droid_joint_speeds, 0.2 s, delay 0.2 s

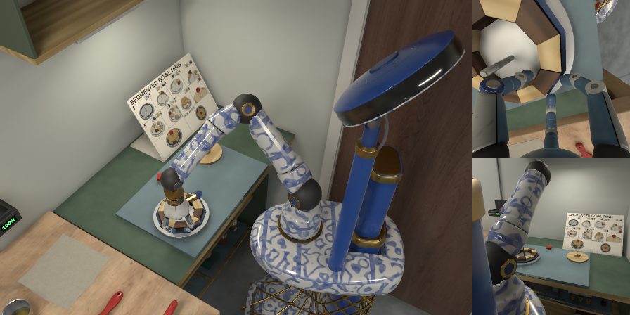R joints 38 42 60 111 -46 56 -57, 485 49 59, 0 -2 -100, -20 98 -2, 45, tips 0 -41 146, 22 13 147, -22 13 147. Torso joints 537. Base. Camera 161 1000 1380, 9 -70 -70, -99 -12 -1

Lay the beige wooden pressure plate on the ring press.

[0.39, -0.22, 0.25, -0.11, 0.28, 0.26, -0.40, 0.57, 0.000, 0.000, 0.000, 0.000, 0.000, 0.000, 0.000, 0.000, 0.000, 0.000, 0.000, 0.000, 0.00]
